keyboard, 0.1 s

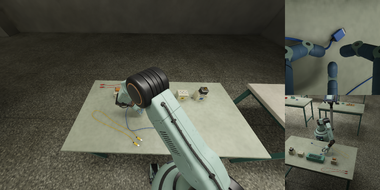R 5 689 419, 54 80 26, 71 -26 -66, 28, tips 0 -22 133, 19 11 133, -18 11 133. Base. Camera 735, 0 78 62, 100 0 0

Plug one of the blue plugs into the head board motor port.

> d1 f3 x1
